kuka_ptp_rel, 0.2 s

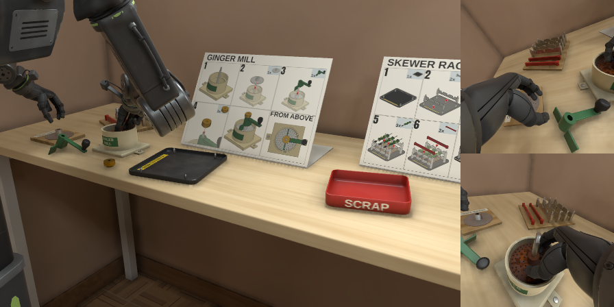R joints 21 18 -42 92 26 -49 44, 512 7 69, -6 49 -87, 99 12 0, 34, tips 13 16 105, 20 63 105, 5 63 105, -8 34 56, -18 33 50. L joints 39 60 -69 107 33 -39 69, 498 214 96, 0 -31 -95, -100 -2 0, 34, tips 12 -16 104, 20 -62 105, 5 -62 105, -9 -34 54, -18 -33 49. Torso joints 907. Base. Camera -610 -636 417, 91 25 -33, 25 -97 -3

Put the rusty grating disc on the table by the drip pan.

R: PTP_REL {A1 -0.06, A2 0.04, A3 0.01, A4 0.11, A5 -0.03, A6 -0.01, A7 0.03}
R: GRIP(33.6)
L: PTP_REL {A1 1.61, A2 -0.97, A3 0.65, A4 -8.12, A5 8.57, A6 6.36, A7 -2.84}
L: GRIP(34.0)
